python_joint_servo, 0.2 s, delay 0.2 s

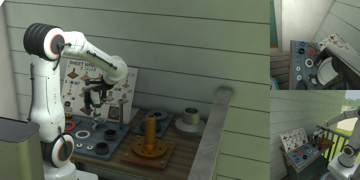R joints 13 -4 128 29 62 -106, 471 49 187, -10 7 -99, 64 77 -1, 27, tips 22 32 177, 22 99 178, 9 62 105, -14 57 94, -31 56 85. Torso joints 500. Base. Camera -803 -580 952, 86 29 -42, 32 -95 1
arm.servo_j([0.230, -0.062, 2.237, 0.512, 1.085, -1.849])
arm.gripper.move(0.027)
arm.move_thumb(0.022, 0.032, 0.177)
arm.move_index(0.022, 0.099, 0.178)
arm.move_middle(0.009, 0.062, 0.105)
arm.move_ring(-0.014, 0.057, 0.094)
arm.move_little(-0.031, 0.056, 0.085)
torso.move(0.500)
base.move(0.000, 0.000, 0.000)

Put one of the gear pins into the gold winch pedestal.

arm.servo_j([0.176, -0.014, 2.270, 0.592, 1.057, -1.969])
arm.gripper.move(0.016)
arm.move_thumb(0.021, 0.040, 0.177)
arm.move_index(0.022, 0.090, 0.178)
arm.move_middle(0.008, 0.062, 0.105)
arm.move_little(-0.030, 0.056, 0.085)
